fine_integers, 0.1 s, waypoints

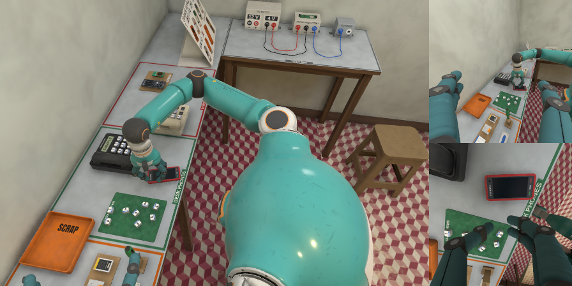R 445 -82 95, -2 -1 -100, -90 -44 2, 22, tips 0 -21 145, 12 19 146, -12 19 147. L 326 286 421, 57 -81 -17, -82 -55 -14, 126, tips 0 75 145, 12 -74 147, -12 -74 147. Base. Camera 103 334 879, 18 -61 -77, -96 -29 0
44470,-8184,9487,26542,-16479,-255,2241,0,-2052,14537,1151,1887,14624,-1152,1910,14650,32620,28589,42104,17707,-10860,16072,12610,0,7515,14544,1152,-7410,14652,-1151,-7410,14652,0,0,0

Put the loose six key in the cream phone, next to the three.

42201,-661,8229,26638,-16465,-280,2260,0,-2101,14587,1151,1811,14714,-1152,1898,14733,32596,28587,42116,17719,-10842,16072,12610,0,7516,14544,1152,-7410,14652,-1152,-7410,14652,-2,56,0
